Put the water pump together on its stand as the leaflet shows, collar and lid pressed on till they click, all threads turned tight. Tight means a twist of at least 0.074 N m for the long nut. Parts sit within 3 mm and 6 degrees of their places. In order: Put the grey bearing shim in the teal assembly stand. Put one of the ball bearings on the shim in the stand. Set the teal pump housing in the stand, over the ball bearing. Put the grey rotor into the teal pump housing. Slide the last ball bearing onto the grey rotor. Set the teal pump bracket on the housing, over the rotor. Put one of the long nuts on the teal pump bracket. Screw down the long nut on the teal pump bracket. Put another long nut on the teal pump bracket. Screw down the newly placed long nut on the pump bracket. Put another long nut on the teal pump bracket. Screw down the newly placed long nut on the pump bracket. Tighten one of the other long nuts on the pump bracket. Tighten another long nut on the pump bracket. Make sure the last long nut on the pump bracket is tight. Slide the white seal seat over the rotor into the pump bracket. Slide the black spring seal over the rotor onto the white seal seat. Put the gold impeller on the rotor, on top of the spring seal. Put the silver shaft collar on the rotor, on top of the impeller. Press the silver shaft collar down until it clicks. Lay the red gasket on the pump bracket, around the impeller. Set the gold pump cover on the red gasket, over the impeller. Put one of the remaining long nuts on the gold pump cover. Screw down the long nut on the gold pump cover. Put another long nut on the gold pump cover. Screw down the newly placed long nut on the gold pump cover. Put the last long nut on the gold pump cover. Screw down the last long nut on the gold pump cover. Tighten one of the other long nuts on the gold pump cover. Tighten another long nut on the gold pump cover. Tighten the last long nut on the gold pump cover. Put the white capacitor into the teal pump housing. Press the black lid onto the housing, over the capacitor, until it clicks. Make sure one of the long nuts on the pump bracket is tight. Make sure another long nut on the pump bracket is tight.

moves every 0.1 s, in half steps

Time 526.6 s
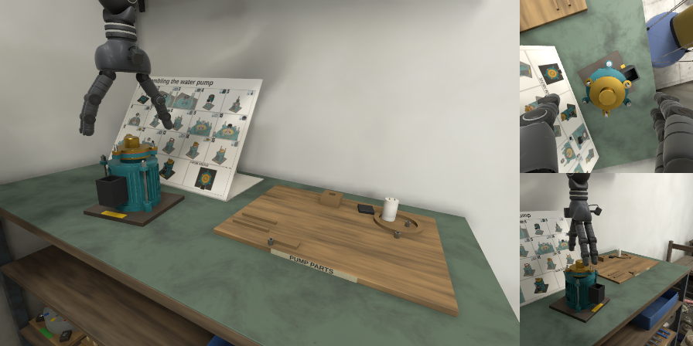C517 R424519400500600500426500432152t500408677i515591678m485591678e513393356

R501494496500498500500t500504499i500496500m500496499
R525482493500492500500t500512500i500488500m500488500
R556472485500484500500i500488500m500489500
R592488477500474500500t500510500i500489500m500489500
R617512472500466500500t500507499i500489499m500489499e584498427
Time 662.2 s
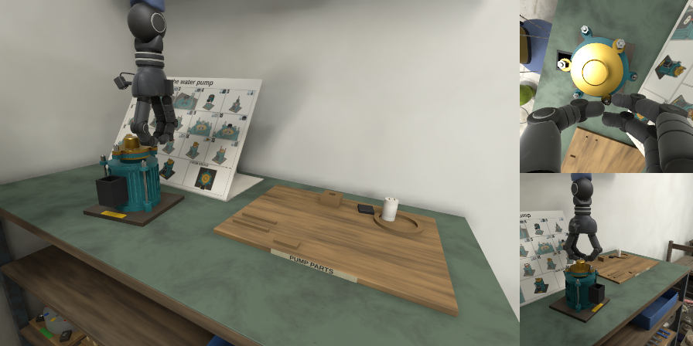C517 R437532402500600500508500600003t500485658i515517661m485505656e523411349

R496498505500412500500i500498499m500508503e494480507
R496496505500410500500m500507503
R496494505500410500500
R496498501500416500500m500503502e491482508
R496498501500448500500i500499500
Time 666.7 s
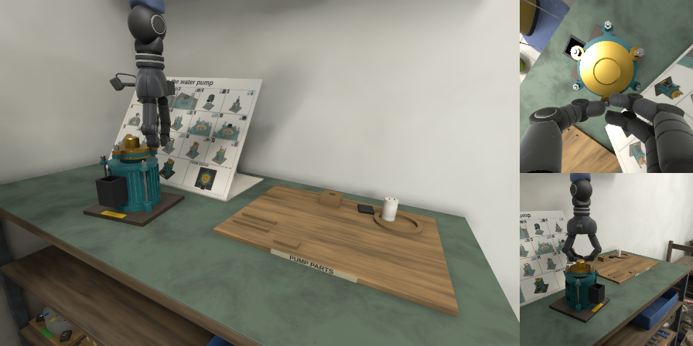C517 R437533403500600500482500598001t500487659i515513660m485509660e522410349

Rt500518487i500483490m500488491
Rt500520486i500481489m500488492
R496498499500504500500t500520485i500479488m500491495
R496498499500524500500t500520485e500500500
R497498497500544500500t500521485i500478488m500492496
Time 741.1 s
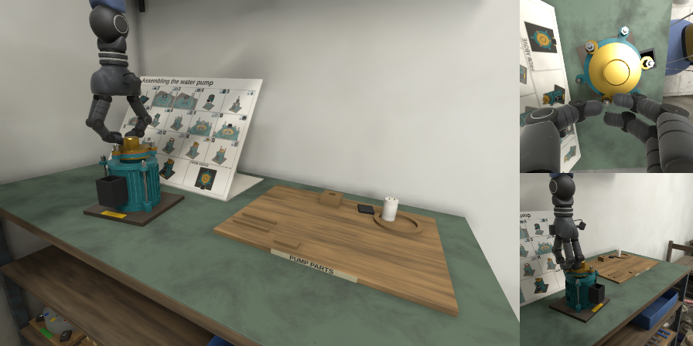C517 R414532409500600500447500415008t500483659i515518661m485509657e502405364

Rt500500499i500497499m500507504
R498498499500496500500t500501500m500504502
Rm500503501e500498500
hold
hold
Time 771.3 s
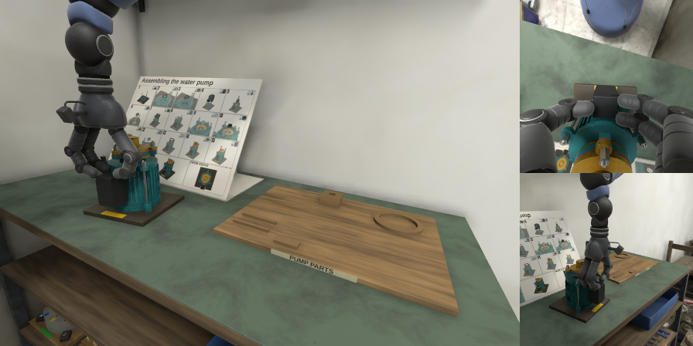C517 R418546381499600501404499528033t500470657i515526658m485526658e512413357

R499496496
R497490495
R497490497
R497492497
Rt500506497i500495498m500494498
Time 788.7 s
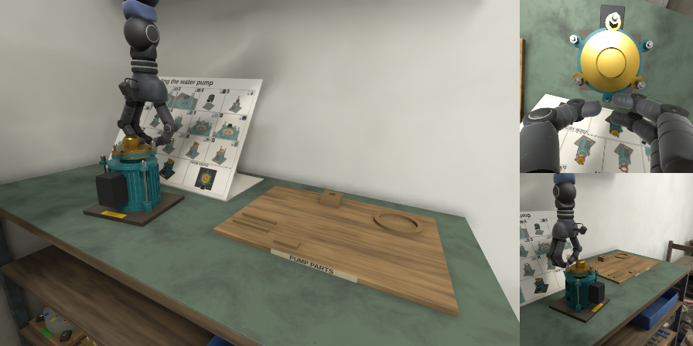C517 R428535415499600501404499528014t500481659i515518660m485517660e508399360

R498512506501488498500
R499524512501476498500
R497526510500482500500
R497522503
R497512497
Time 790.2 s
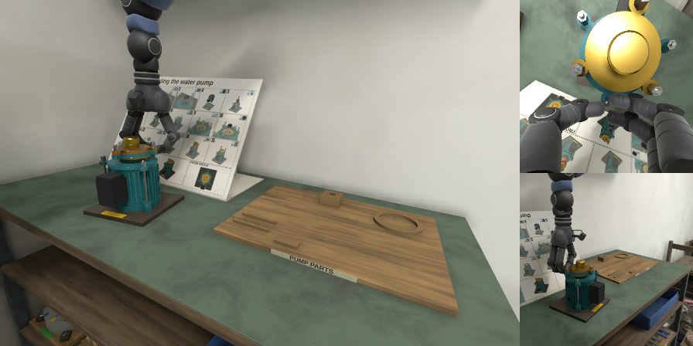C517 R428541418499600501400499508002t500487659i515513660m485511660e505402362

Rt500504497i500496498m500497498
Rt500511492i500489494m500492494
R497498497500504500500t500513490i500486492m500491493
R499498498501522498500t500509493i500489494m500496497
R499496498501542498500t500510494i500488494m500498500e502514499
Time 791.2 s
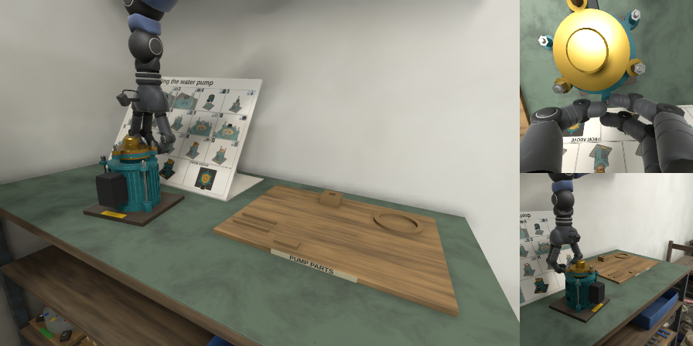C517 R430541417500600501419499559000t500489658i515514661m485501656e508407360

R493496496500508500500t500514490i500484491m500494496
R493496496t500505497i500494498m500498499
R493496496500496500500t500499500i500501500m500501500
Rt500497500i500502500m500503500
R493494496500492500500t500496500i500504500m500504500
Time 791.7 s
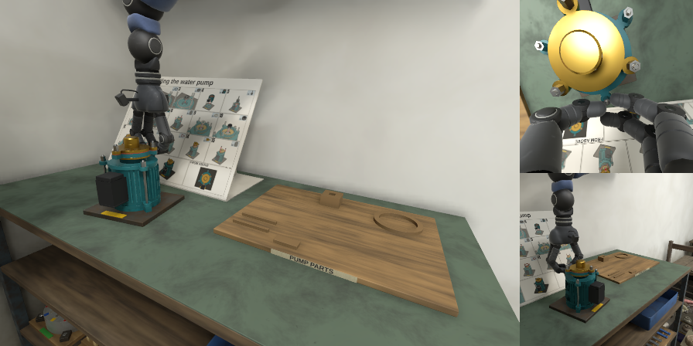C517 R429541417500600501421499561000t500488658i515515661m485502656e507407360

R495494496500478500500t500496500i500504500m500505500
R496494499502468501500i500502500m500503500
R496498501500478500500i500499500m500505501
R498498499500492500500i500498500m500507503
Ri500498499m500507503
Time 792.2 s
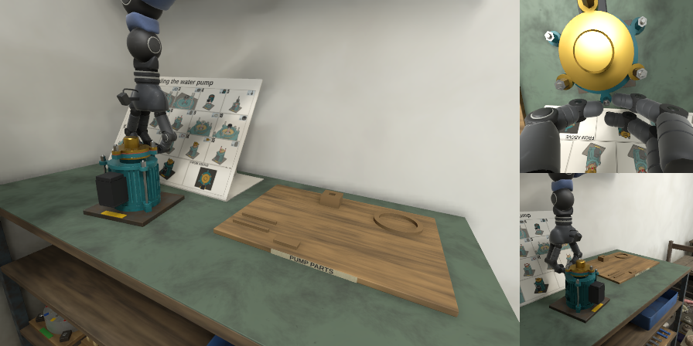C517 R429541417499600501412499547007t500484658i515517661m485509657e507405361

Ri500498499
R496498499500492500500m500503501
R494498498500458500500m500502501
R492498500500424500500e486478511
R494496500500440500500e489478509
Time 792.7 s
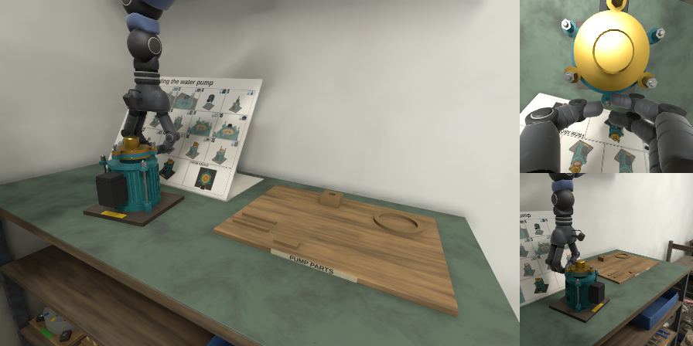C517 R428541417499600501402499518009t500484658i515515660m485515660e506403362

hold
hold
R499498498501500498500
hold
R498498499500502500500
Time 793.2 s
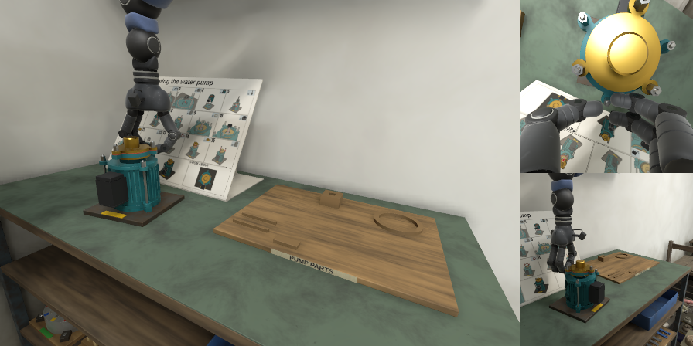C517 R428541418499600501400499508009t500484658i515515660m485515660e505401362

R499500498500512500500
R499500498500524500500t500503500i500496500m500497500
R499500498500520500500t500505500i500495500m500495500
Ri500495500
Rt500501500i500500499m500495500
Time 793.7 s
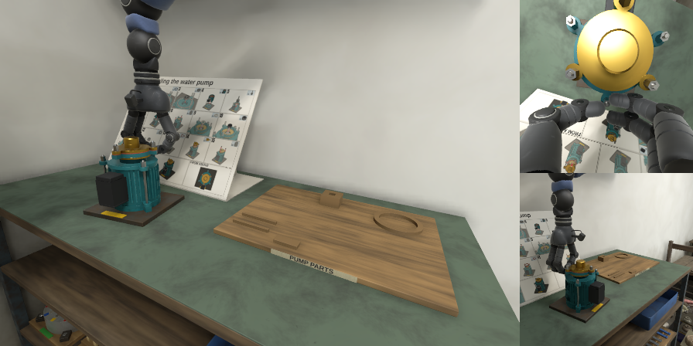C517 R428541417499600501402499521002t500487659i515513661m485511660e506403362

Rt500502498i500497498m500499499
Rt500510494i500490495m500493496
Rt500517489i500484491m500488492
Rt500520486i500481489m500487492
R496498499500502500500t500520486i500479488m500490495
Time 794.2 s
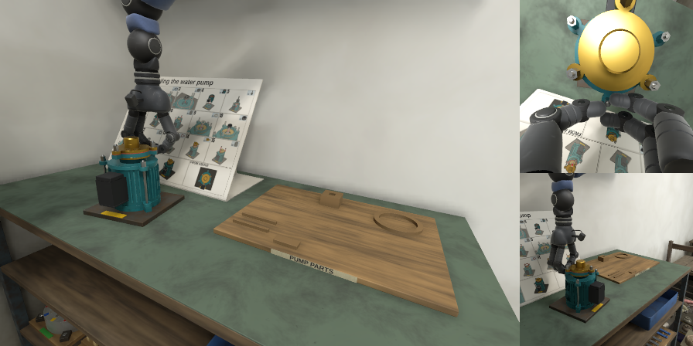C517 R429541417499600501402499520000t500488659i515514661m485501655e506403361

R496498499500524500500t500520485i500478487
R499498498500550500500t500521485
R499498498501562498500i500477487e506520495
R499498498501562498500
R497498497500540500500i500476486m500492495
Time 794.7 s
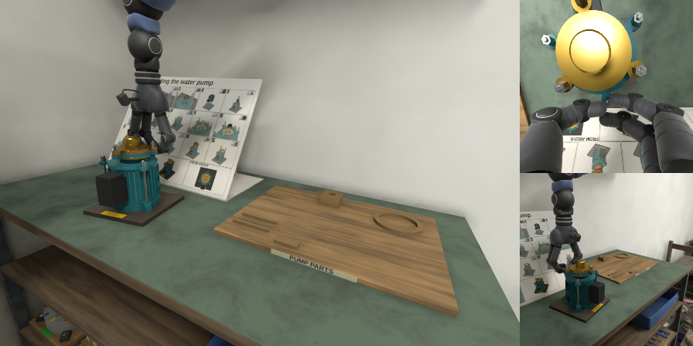C517 R430541417500600501418499558000t500489659i515514662m485500656e507407360

R495498496t500517488i500480489m500493495
Rt500507496i500492496m500497498
R493498496502498501500t500499500i500501500m500501500
R493496496500496500500t500498500i500502500m500502500
R495496496500492500500t500497500i500504500m500504500
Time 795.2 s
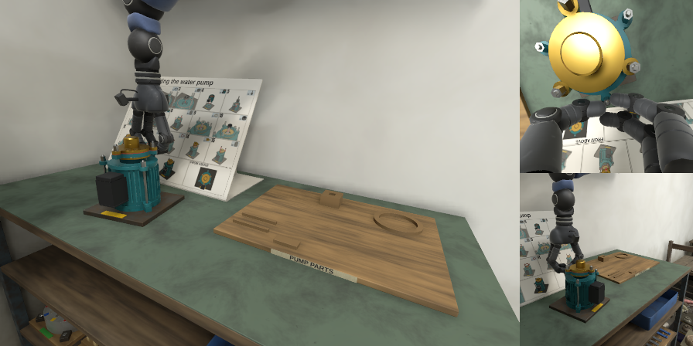C517 R429541417500600501421499561000t500487659i515515662m485501656e508407360

R494496498500460500500t500496500i500504500m500505500
R492496500500426500500t500496499i500502499m500510502e486478513
R493496502500440500500i500499499m500510503
R496496501500474500500t500499500i500497499m500508503
hold
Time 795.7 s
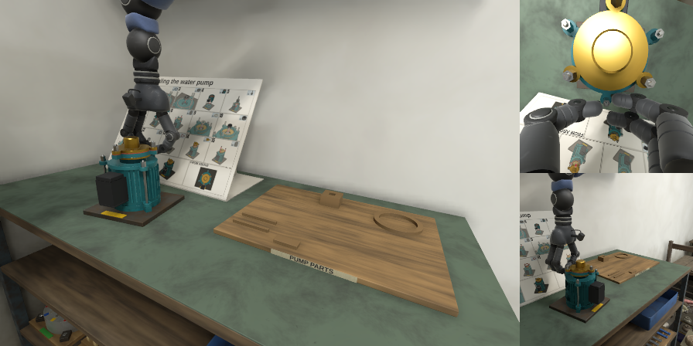C517 R428540418499600501403499525009t500483658i515517661m485513658e506403361

R499498498t500501500
Rm500501501
hold
R499498498501496498500
R499498498501488498500
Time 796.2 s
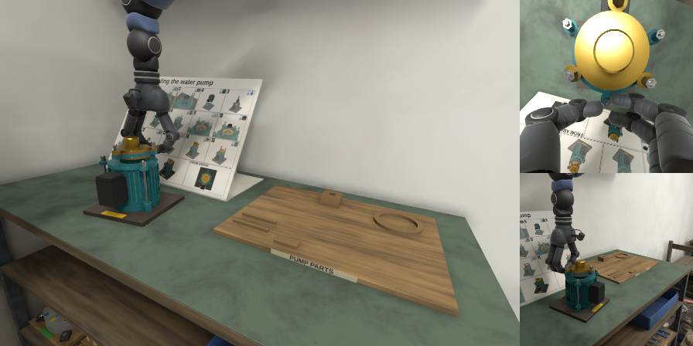C517 R428541417499600501403499524009t500484658i515515661m485515660e506403361

R497498497500484500500
R497500497
hold
R498500499
Rt500505500i500494499m500495500
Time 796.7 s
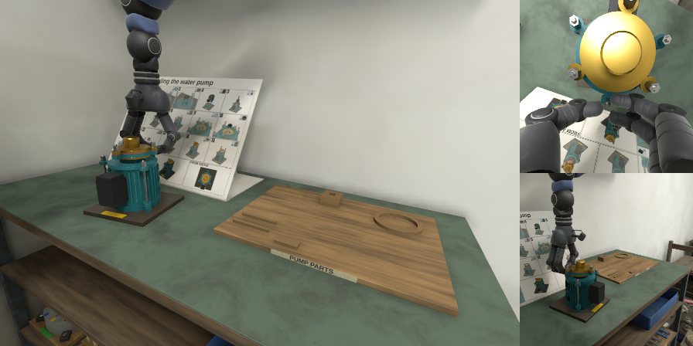C517 R428541417499600501402499517009t500484658i515515661m485515660e506403362

hold
Rt500505500i500495500m500495500
Rt500499500i500500499m500495500
Rt500505496i500494497m500496498
Rt500513491i500487493m500491494
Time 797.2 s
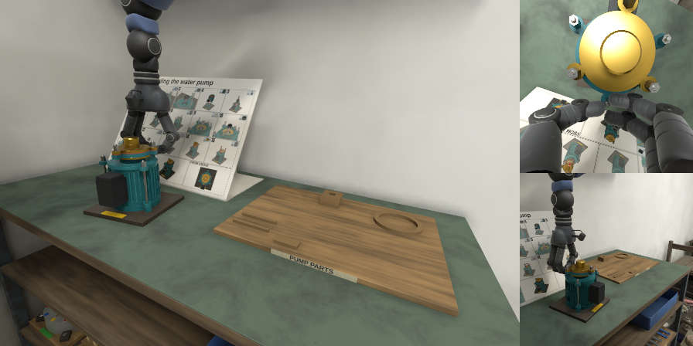C517 R428541417499600501402499517000t500487658i515513661m485507660e506403362

Rt500520486i500482489m500487490
hold
R496498499500504500500t500520486i500478488m500492496
R497498497500518500500
R499498498501526498500t500521485i500478487
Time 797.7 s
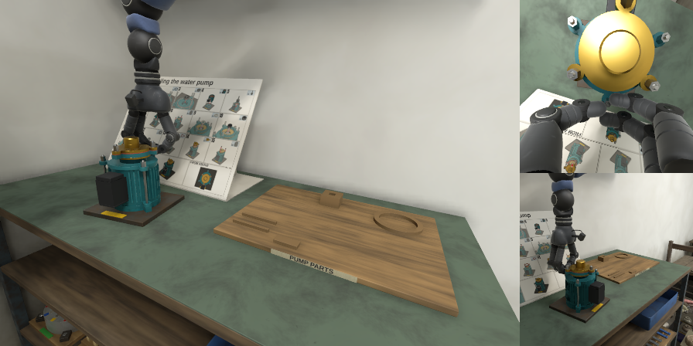C517 R429541417499600501403499523000t500489659i515514661m485500655e506404361

R497498497501518498500m500492495e501504502
R496498499
hold
hold
R496498499500512500500
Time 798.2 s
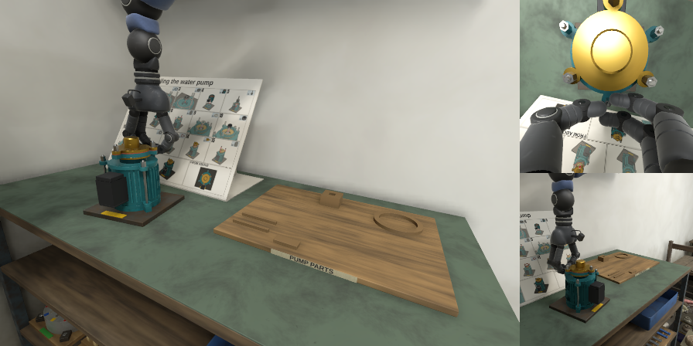C517 R429541417499600501405499530000t500489659i515514662m485500656e506404361

R497498497500522500500
R497498497502518501500
hold
hold
R496498499501514498500
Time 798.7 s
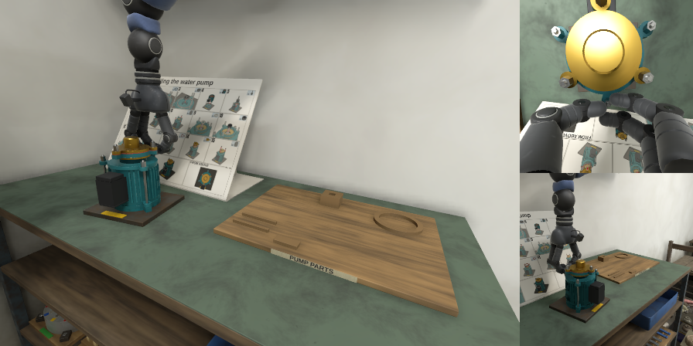C517 R429541417499600501408498540000t500489659i515514662m485500656e508405360

R496498499501524498500
R496498499500518500500
hold
hold
R496498499501514498500t500520485i500476485
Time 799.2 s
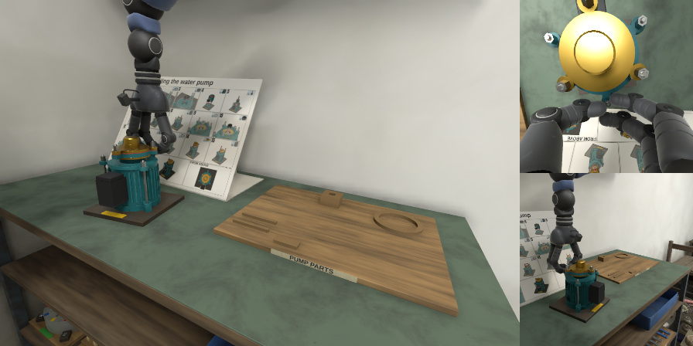C517 R429541417499600501413499549000t500489659i515514662m485500656e508406360

R496498499501522498500
R496498499500518500500
hold
hold
Rt500516490i500482490m500495496
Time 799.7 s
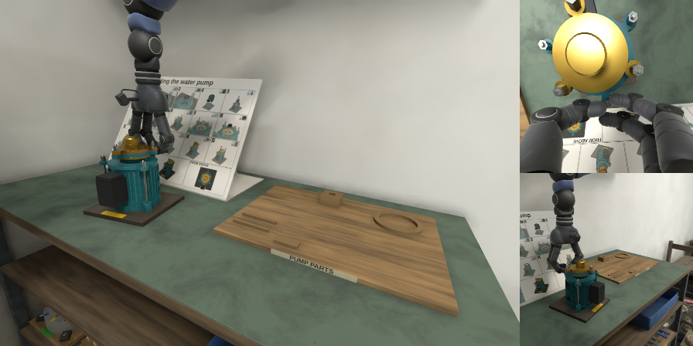C517 R429541417499600501418499558000t500489659i515514662m485500656e508408360

Rt500506497i500493497m500498499
Rt500499500i500501500m500501500
Rt500498500i500502500m500502500
Rt500496500i500504500m500504500
Rt500496500i500505500m500504500
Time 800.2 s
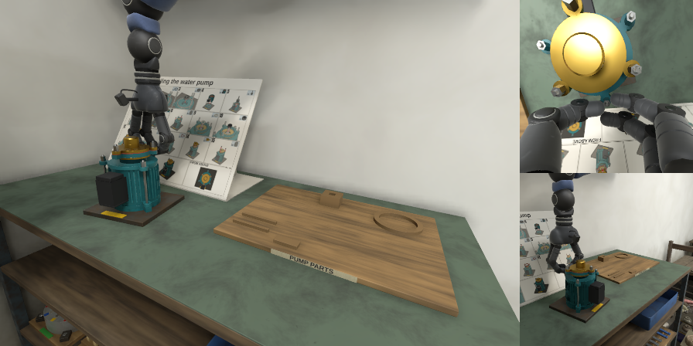C517 R429541417499600501419499558002t500485659i515516662m485503656e508408360

Rt500496499i500505499m500510502
R499498498t500498499i500500499m500510503
Rt500500499i500497499m500508503
Rt500501500m500505502
hold
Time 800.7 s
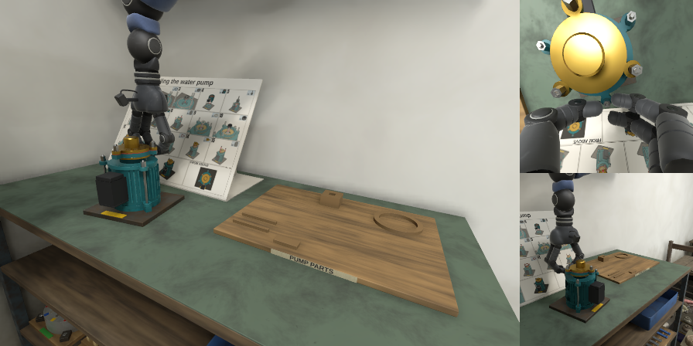C517 R429541417499600501419499559009t500483659i515516660m485514660e508408360

hold
R496494499t500498500i500502500m500503501
R495486496e497492503
R495458496e502474501
R496430493t500497500i500503500m500504500
R495410467t500489500i500511500m500512500
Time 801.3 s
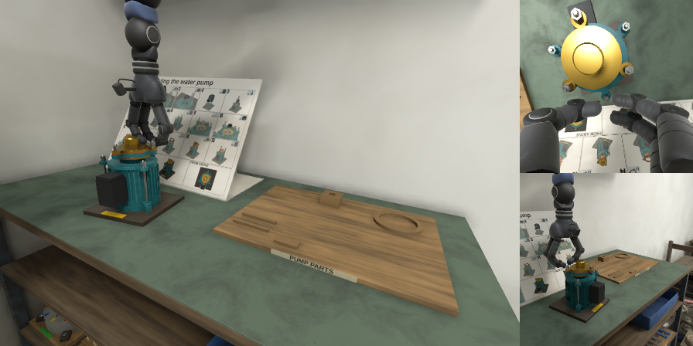C517 R429533417499600502419499559014t500481659i515518661m485517660e509402359

R494412436t500482502i500519503m500519503e532450476
R492416414t500482508i500520509m500520509e531450474
R490426399t500487508e534458470
R489434390i500506504e532466470
R489434390e534464468
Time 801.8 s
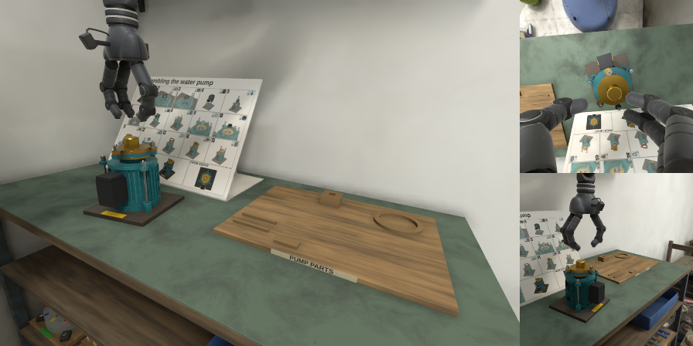C517 R427512394499600503419498559059t500459667i515540669m485540669e519389351

R489436388e527464471
R488438392e523460473
R490448407e508442479
R491460431e498440485
R492478462
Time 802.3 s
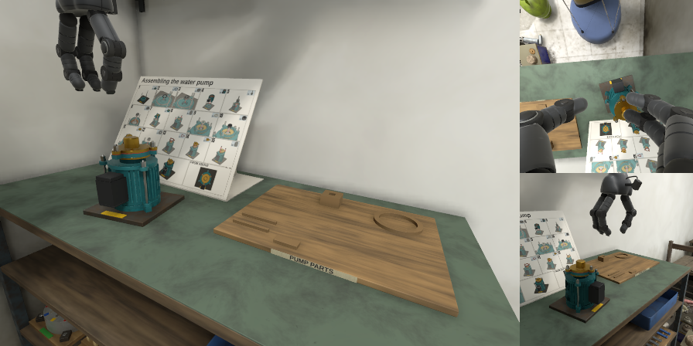C517 R425497368500600503419498559060t500458667i515541669m485541669e523375345

R496492486
R499498498
hold
hold
hold
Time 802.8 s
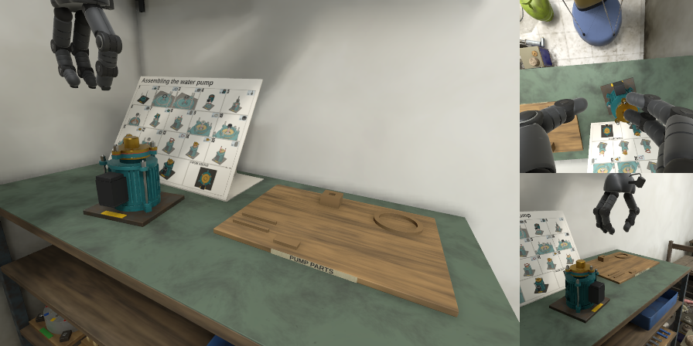C517 R425497367499600501419499559060t500458667i515541669m485541669e523374345

hold
hold
hold
hold
hold
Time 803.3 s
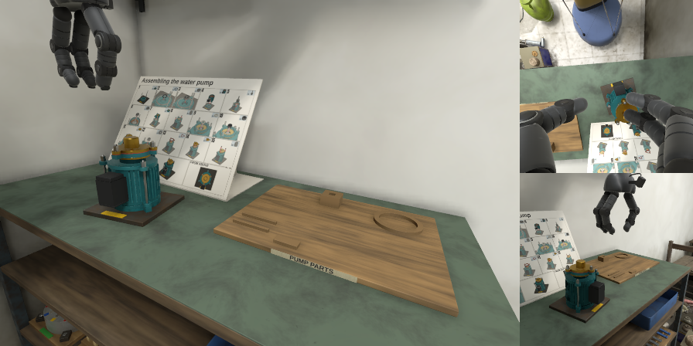C517 R425497367499600501419499559060t500458667i515541669m485541669e523374345

hold
hold
hold
hold
hold
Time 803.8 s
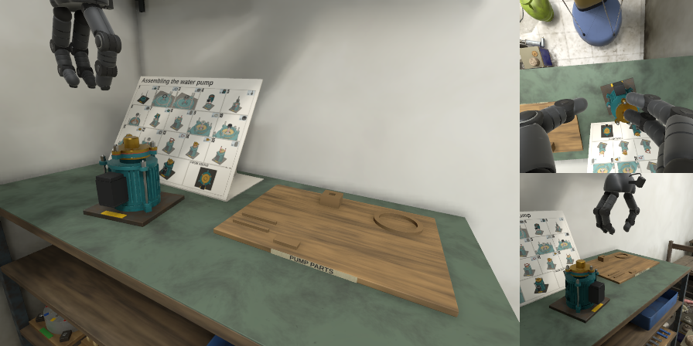C517 R425497367499600501419499559060t500458667i515541669m485541669e523374345

done
